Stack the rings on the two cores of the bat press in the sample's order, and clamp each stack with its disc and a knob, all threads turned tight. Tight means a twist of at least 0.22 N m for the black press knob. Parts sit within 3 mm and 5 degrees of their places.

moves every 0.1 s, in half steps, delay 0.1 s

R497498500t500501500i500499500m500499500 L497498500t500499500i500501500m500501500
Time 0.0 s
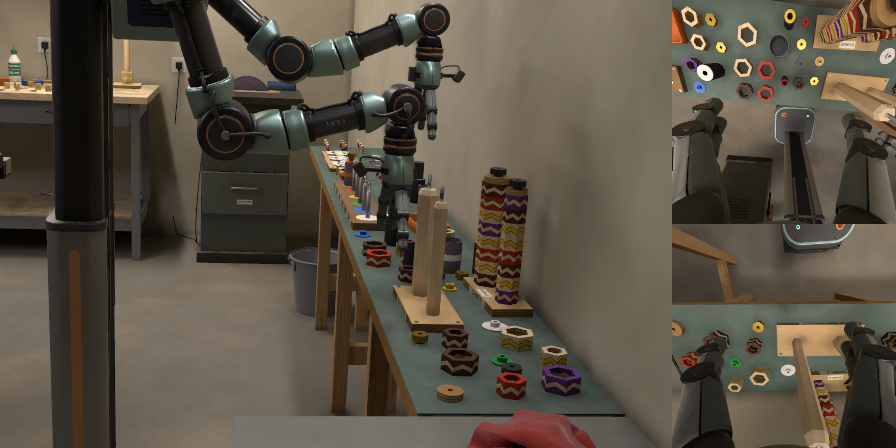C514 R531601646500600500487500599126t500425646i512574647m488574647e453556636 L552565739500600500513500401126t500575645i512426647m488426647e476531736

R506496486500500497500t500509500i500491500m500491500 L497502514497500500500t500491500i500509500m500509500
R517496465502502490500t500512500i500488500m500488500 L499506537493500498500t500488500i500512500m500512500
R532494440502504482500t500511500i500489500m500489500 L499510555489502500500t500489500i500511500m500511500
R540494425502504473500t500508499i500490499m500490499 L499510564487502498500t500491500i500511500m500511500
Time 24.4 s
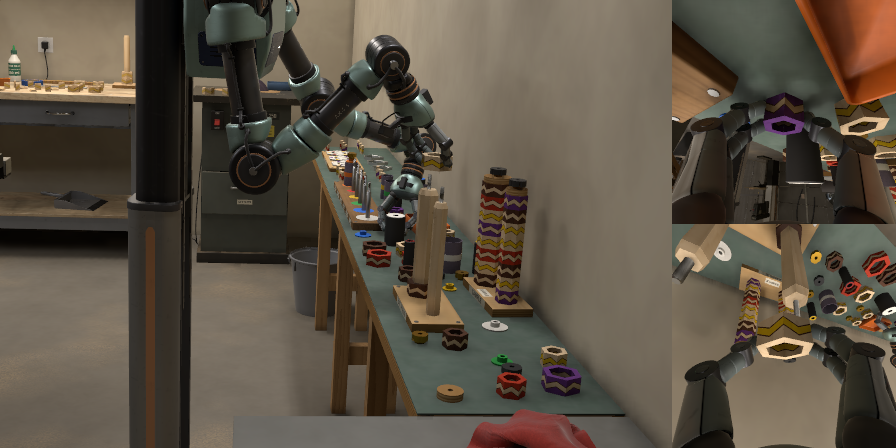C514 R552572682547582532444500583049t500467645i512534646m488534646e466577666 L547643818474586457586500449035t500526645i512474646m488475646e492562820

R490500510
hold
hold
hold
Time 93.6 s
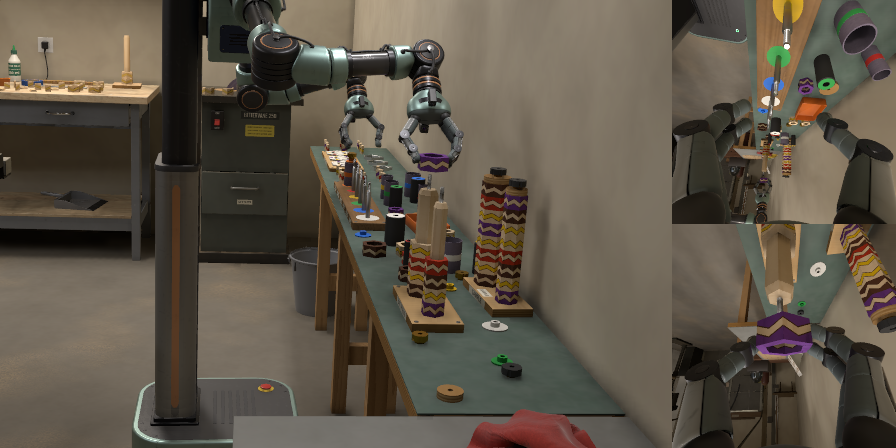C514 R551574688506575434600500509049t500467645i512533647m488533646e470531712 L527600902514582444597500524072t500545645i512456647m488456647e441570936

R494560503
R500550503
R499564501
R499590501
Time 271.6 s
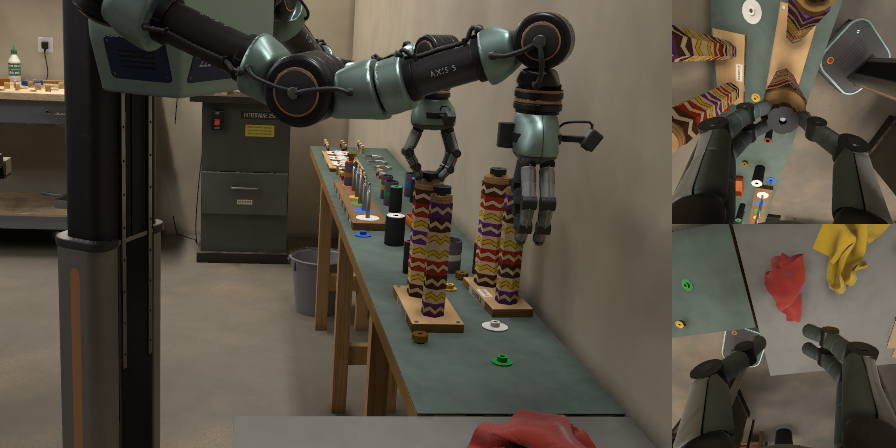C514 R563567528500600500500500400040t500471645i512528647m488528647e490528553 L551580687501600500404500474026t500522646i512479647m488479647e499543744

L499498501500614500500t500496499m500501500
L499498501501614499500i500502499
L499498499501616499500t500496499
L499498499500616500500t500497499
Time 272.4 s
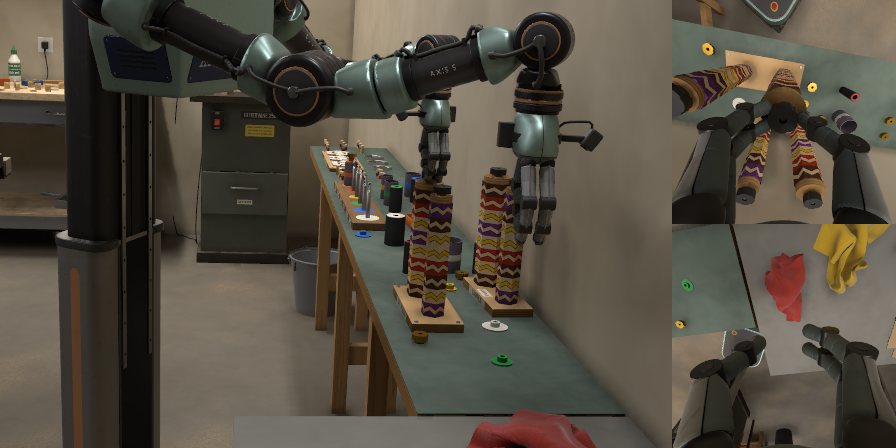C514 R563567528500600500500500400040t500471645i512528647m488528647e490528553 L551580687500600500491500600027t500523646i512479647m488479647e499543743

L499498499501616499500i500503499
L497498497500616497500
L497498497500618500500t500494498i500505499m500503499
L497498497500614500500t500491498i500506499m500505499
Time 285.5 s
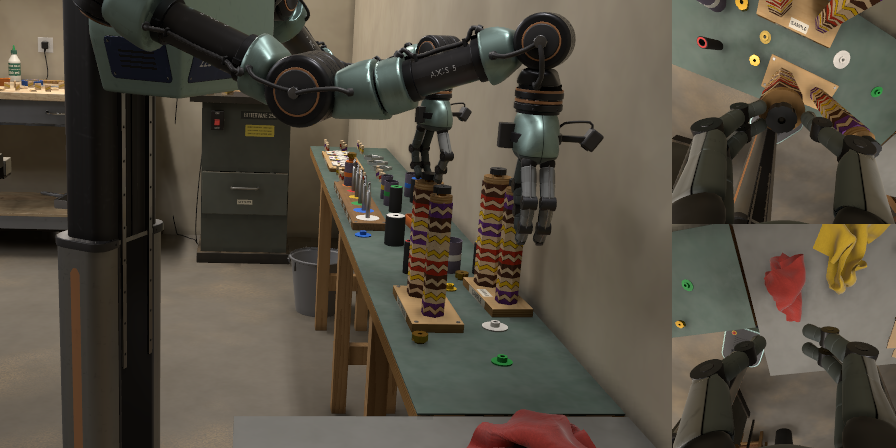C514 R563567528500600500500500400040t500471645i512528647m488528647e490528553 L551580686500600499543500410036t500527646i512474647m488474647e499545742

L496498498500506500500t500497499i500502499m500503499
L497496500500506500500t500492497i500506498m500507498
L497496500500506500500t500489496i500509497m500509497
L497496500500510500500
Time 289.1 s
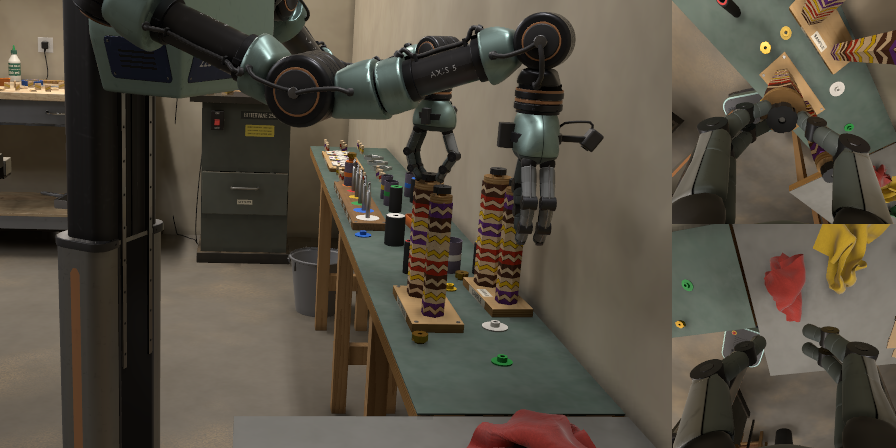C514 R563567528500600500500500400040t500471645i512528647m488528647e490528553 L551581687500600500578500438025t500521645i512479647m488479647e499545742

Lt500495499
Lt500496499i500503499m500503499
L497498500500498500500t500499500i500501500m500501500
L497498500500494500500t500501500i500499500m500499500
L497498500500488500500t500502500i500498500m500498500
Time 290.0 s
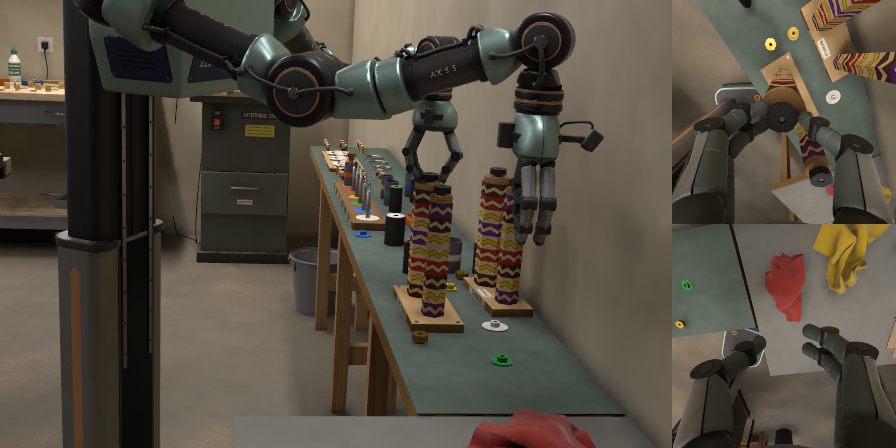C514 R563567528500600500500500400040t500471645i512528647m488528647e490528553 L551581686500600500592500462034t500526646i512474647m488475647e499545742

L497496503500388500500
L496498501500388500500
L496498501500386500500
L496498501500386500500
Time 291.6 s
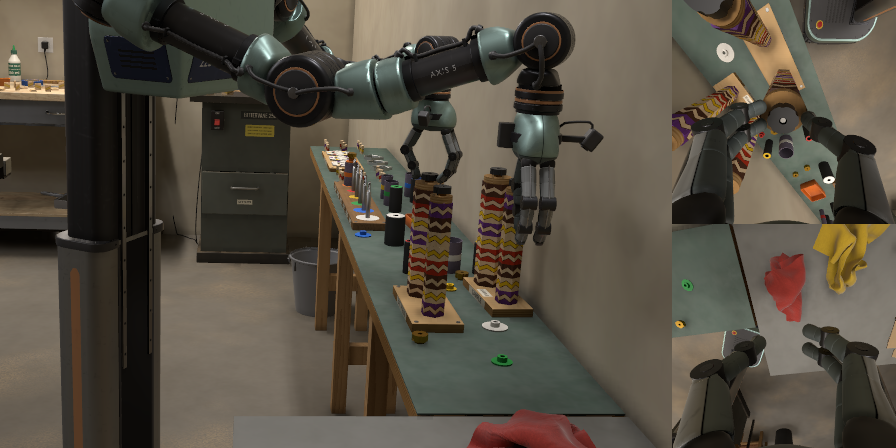C514 R563567528500600500500500400040t500471645i512528647m488528647e490528553 L551581687500600500406500534038t500528646i512473647m488473647e499544743

L497496500500388500500
L497498497500390500500
L496498498500386500500
L497498500500386500500
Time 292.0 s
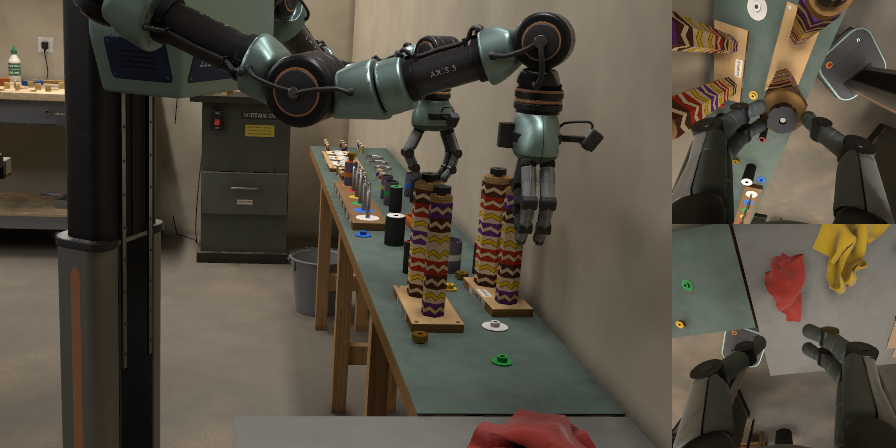C514 R563567528500600500500500400040t500471645i512528647m488528647e490528553 L551581687500600500410500455038t500528646i512473647m488473647e499544743

L497498500500396500500
L497498500500434500500
hold
hold
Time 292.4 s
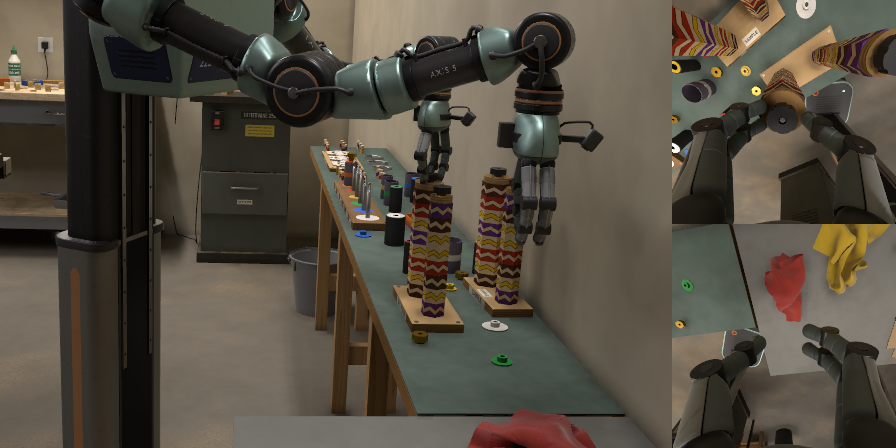C514 R563567528500600500500500400040t500471645i512528647m488528647e490528553 L551581687500600500451500413038t500528646i512473647m488473647e499544743

hold
Lt500494500i500509500m500509500
L497496500501502499500i500511500m500511500
L497496500501504499500i500506500m500506500
L496498498499506499500t500499499m500502499
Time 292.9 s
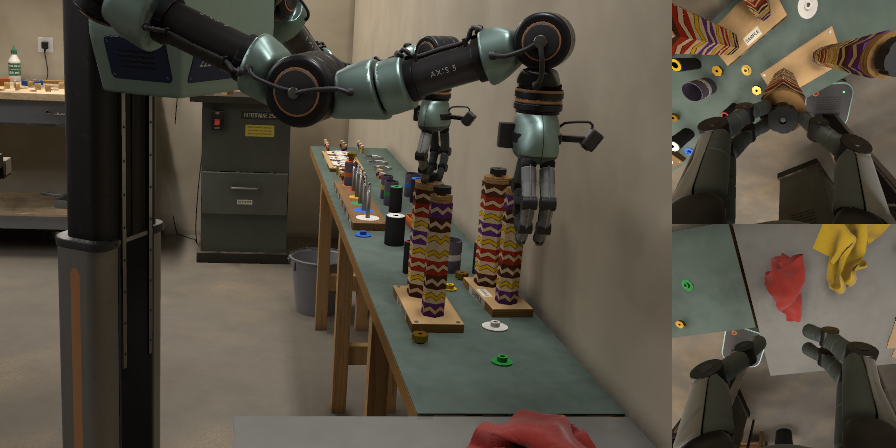C514 R563567528500600500500500400040t500471645i512528647m488528647e490528553 L551580687500600500451500413028t500524646i512479647m488479648e499545742

L496498498499506499500t500489496i500508497m500508497
L496498498500506500500t500480492i500516494m500516494
L496498498500510500500t500473488i500521491m500521491
L497496500500518500500m500521492
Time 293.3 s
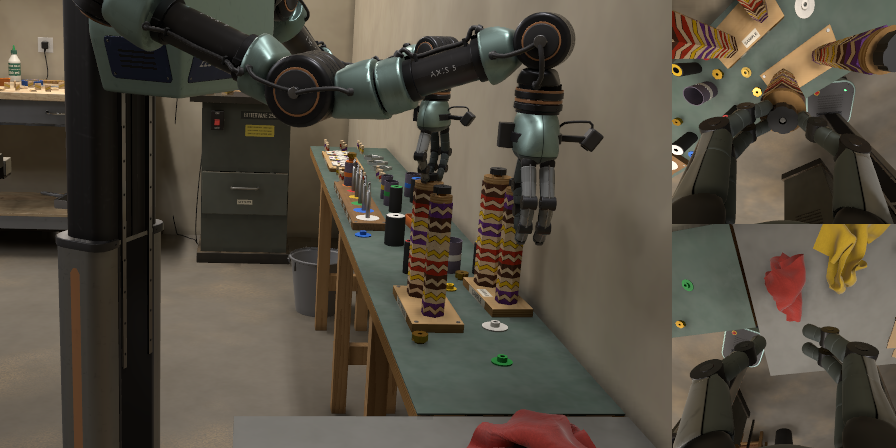C514 R563567528500600500500500400040t500471645i512528647m488528647e490528553 L551581687500600500447500415024t500521645i512480647m488480647e498544743

L497496500500548500500i500521492m500522492
L497496500500582500500m500521492
L496496501501600499500
L494496500501604499500
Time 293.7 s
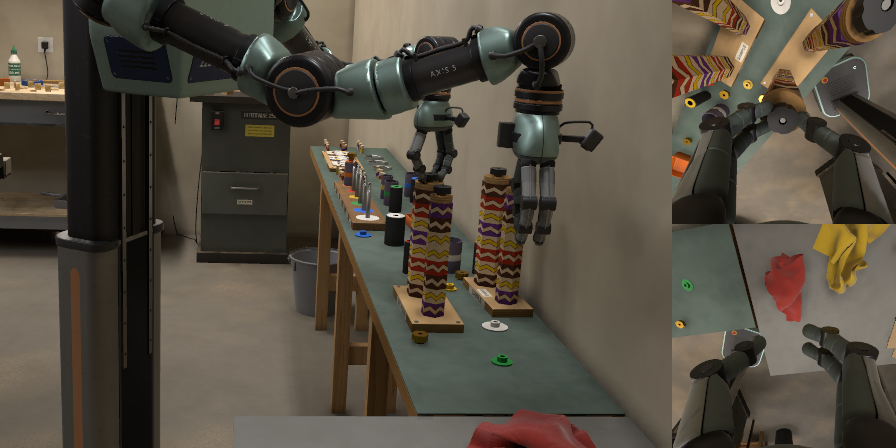C514 R563567528500600500500500400040t500471645i512528647m488528647e490528553 L551581687500600500417500444023t500521645i512481646m488480646e498544743

L497496500500604500500
L497496500500604500500
L497496500500604500500
L497496500500602500500
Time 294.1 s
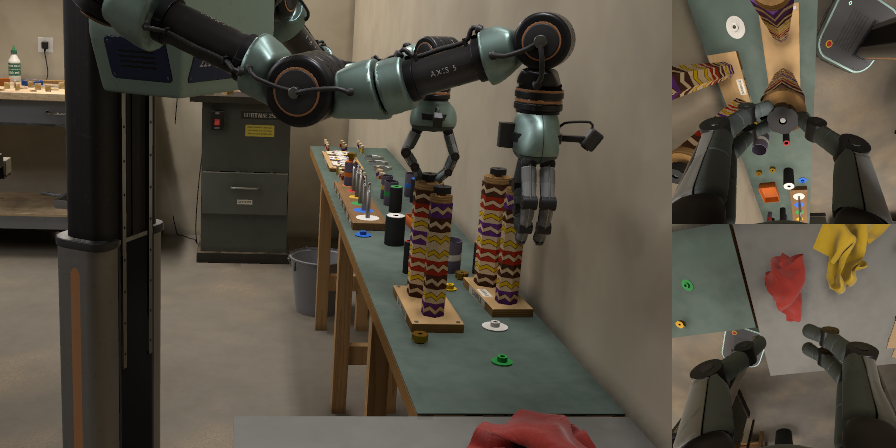C514 R563567528500600500500500400040t500471645i512528647m488528647e490528553 L551581687501600500401501513023t500521645i512481646m488480646e498544743

L497496500500606500500
L497496500501606499500
L496496498501604499500
L496496498500604500500
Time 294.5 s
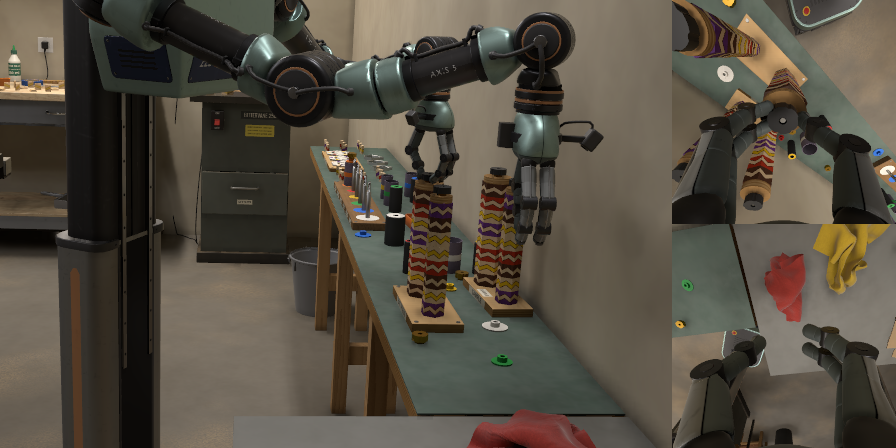C514 R563567528500600500500500400040t500471645i512528647m488528647e490528553 L551581687501600500435500576023t500521645i512481646m488481646e498543744

L497496500500606500500
L497496500500604500500
L496496498501604499500
L496496498501600499500
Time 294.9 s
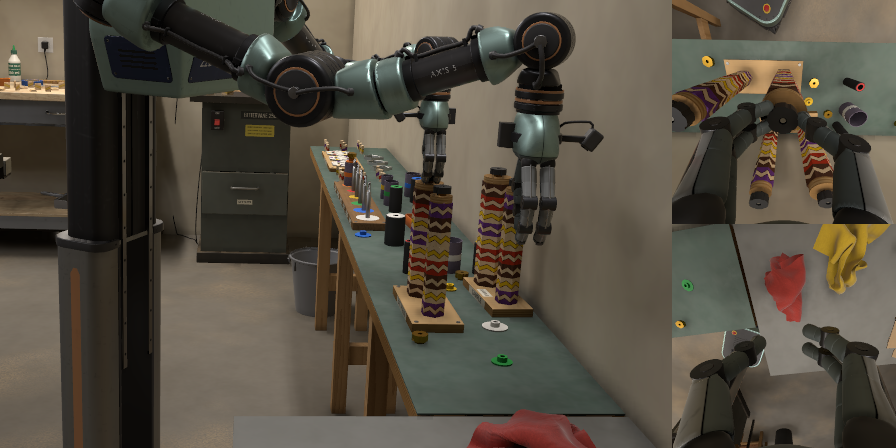C514 R563567528500600500500500400040t500471645i512528647m488528647e490528553 L551581687500600500503500600023t500521645i512481646m488481646e498543744

L496496498500584500500
L496496498500560500500
L496496498500534500500
hold
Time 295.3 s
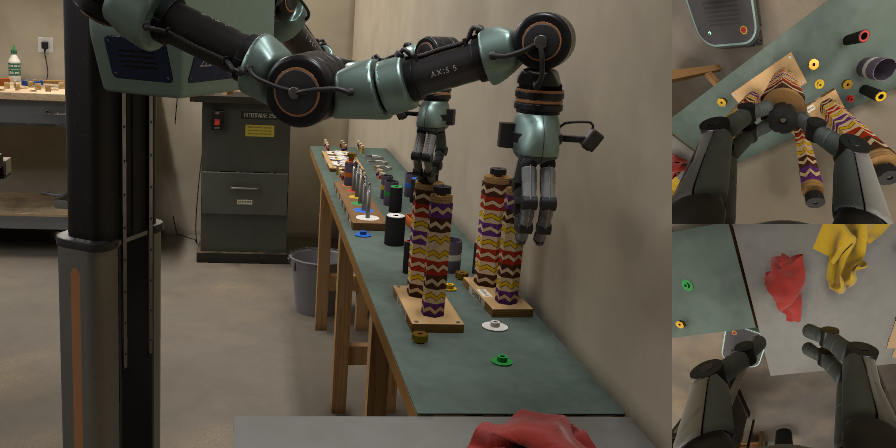C514 R563567528500600500500500400040t500471645i512528647m488528647e490528553 L551581687501600499553500585023t500521645i512480647m488481646e498543744

L494496500
hold
L494496500501508499500
L494496500501548499500
L494496500500582500500
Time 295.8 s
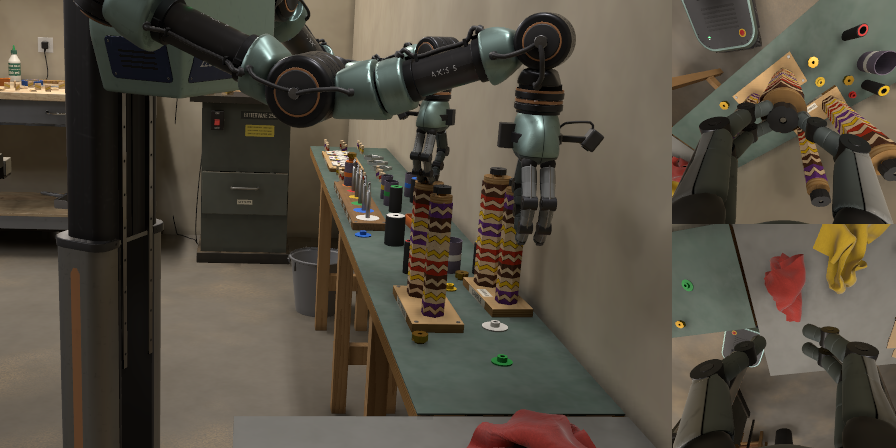C514 R563567528500600500500500400040t500471645i512528647m488528647e490528553 L551581687501600500556500583023t500521645i512480647m488481646e498543744

L496496501501568501500i500522491m500518493
L491496505i500524490m500514494
hold
hold
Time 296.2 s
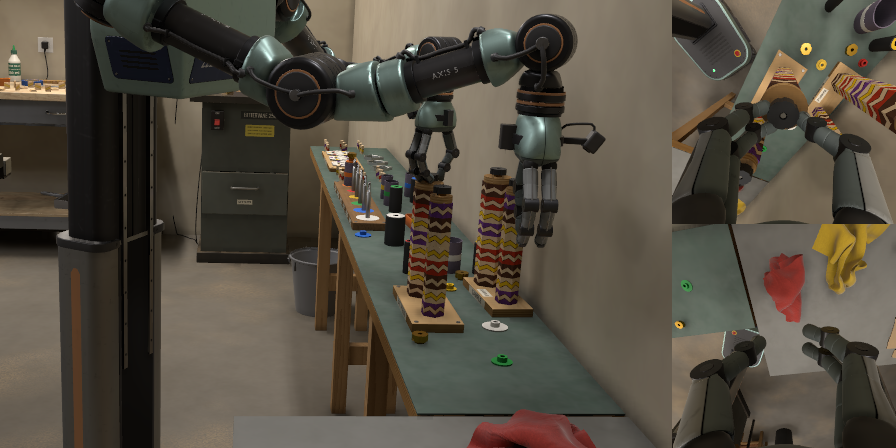C514 R564567527500600500500500400040t500471645i512528647m488528647e490529553 L552581686500600500583500555022t500521645i512478647m488486645e499544743

Lt500481492i500520493m500509496
L491496508500500500500t500493498i500507498m500503499
Lt500501500i500499500m500499500
L491496508503498500500t500502500i500498500m500498500
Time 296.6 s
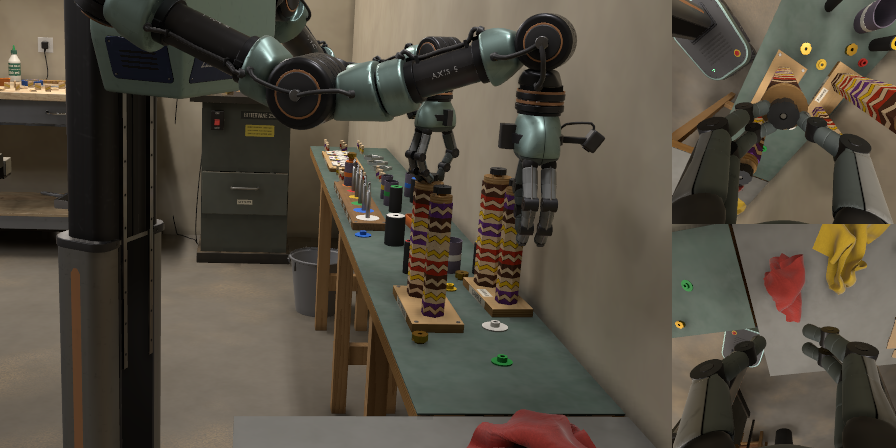C514 R563567527500600500500500400040t500471645i512528647m488528647e490529554 L552581686501600499583500556023t500521645i512478647m488485646e499544743

L491498508503498500500t500503500i500497500m500497500
L491494508t500504500i500496500m500496500
L493478507500498500500t500507500i500496500m500489500
L498458507500498500500t500507500m500489500
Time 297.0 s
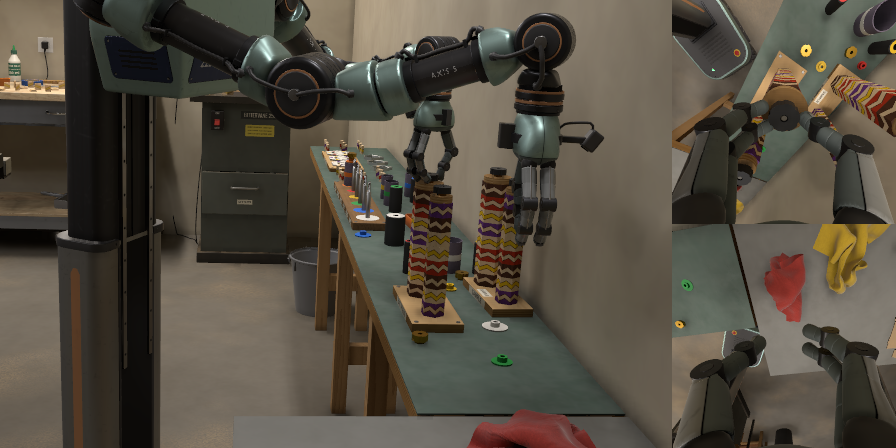C514 R563567527500600500501500400040t500471645i512528647m488528647e490529554 L551580687501600500582500557031t500525645i512475647m488481646e498543744

L514444515501500501500t500503500
L529444528t500499500m500496500
L548446546501500501500t500498500m500501500
L561448560501500501500m500501500
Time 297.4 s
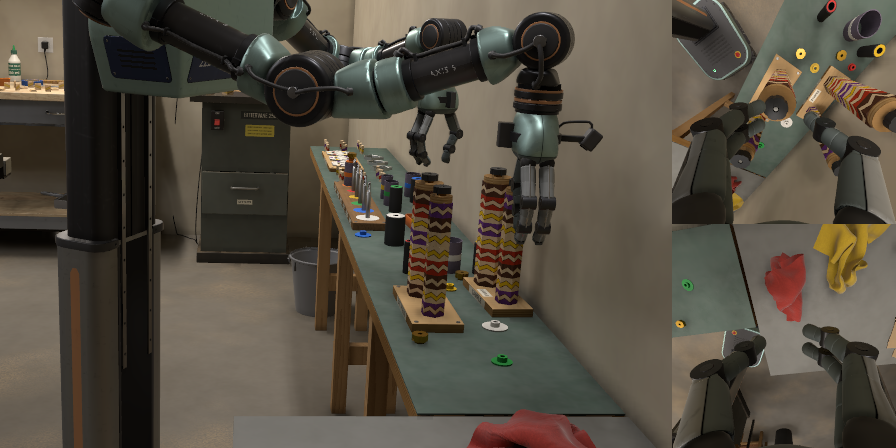C514 R563567528500600500501500400040t500471645i512528647m488528647e490528554 L554571690500600500582500557042t500530645i512472647m488471647e503535747

L561454566500500500500
L556458563
L543466553500500497500
L533474538499500496500
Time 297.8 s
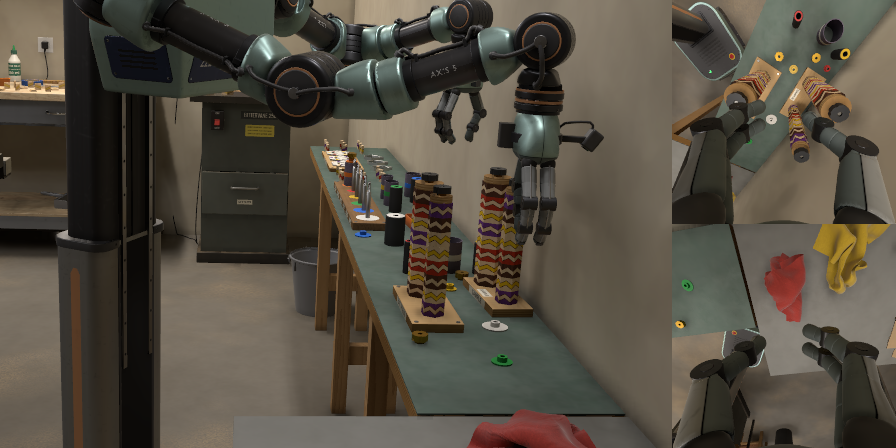C514 R563567528500600500500500400040t500471645i512528647m488528647e490528553 L567562702499600500582500557040t500529645i512472647m488472646e507525749

L516484520
hold
L494498500
hold
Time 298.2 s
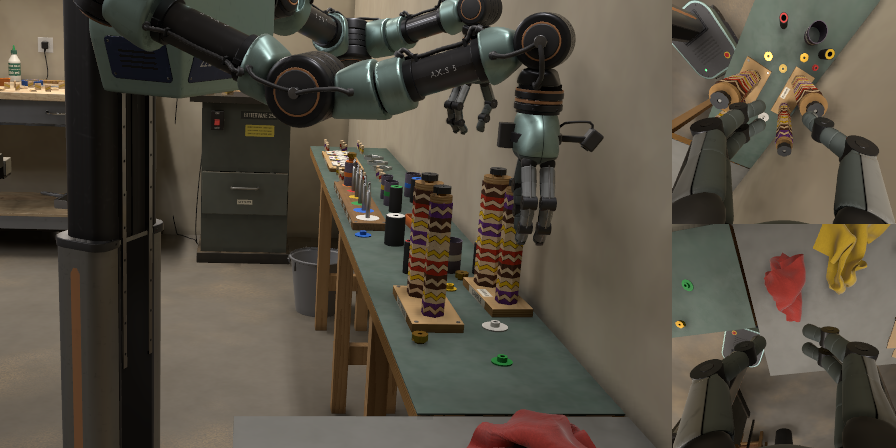C514 R563567528500600500500500400040t500471645i512528647m488528647e490528553 L572558707501600500582500557040t500529645i512472647m488472646e508522750

hold
hold
hold
hold
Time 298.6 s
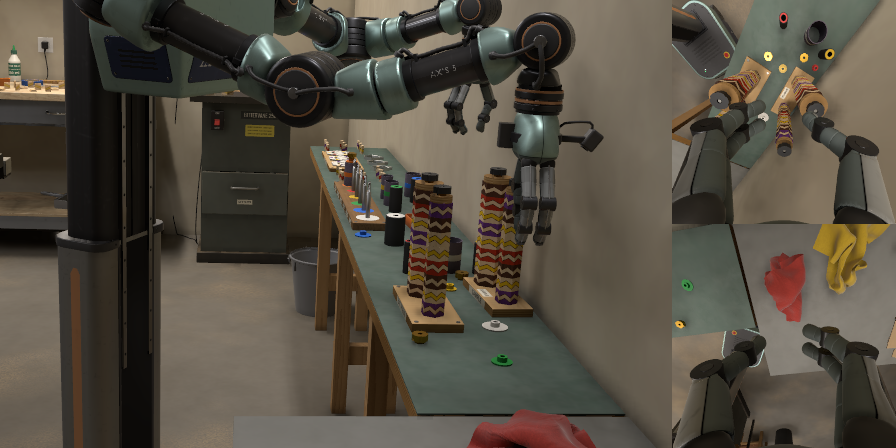C514 R563567528500600500500500400040t500471645i512528647m488528647e490528553 L572558707501600500582499557040t500529645i512472647m488472646e508522750

hold
hold
hold
hold
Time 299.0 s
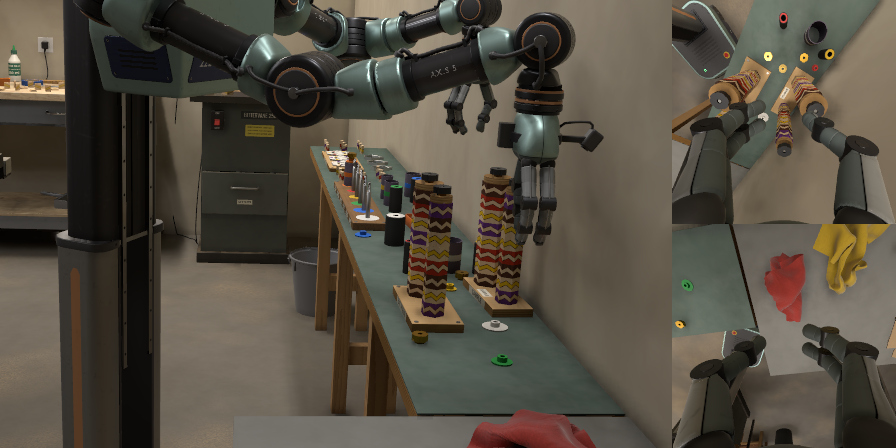C514 R563567528500600500500500400040t500471645i512528647m488528647e490528553 L572558707501600500582499557040t500529645i512472647m488472646e508522750

done
